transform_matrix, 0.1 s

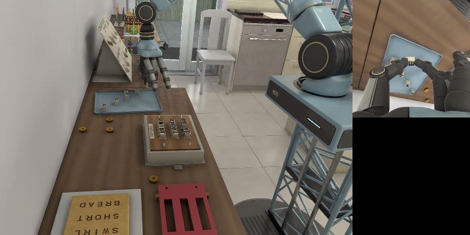R 554 -416 86, -4 11 -99, -35 93 12, 14, tips 0 -20 176, 30 108 170, 0 18 178, -30 108 169. Base. Camera 728 715 545, -23 -84 -48, -97 23 7
matrix: -0.936 -0.349 -0.041 0.554 -0.351 0.930 0.108 -0.416 0.001 0.116 -0.993 0.086; gripper: 0.014; thumb: 0.000 -0.020 0.176; index: 0.030 0.108 0.170; middle: 0.000 0.018 0.178; ring: -0.030 0.108 0.169
base: 0.000 0.000 0.000

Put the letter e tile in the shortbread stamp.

matrix: -0.997 -0.079 -0.010 0.544 -0.080 0.990 0.115 -0.365 0.001 0.116 -0.993 0.107; gripper: 0.000; thumb: 0.000 -0.015 0.175; index: 0.030 0.106 0.171; middle: 0.000 0.012 0.177; ring: -0.030 0.105 0.171
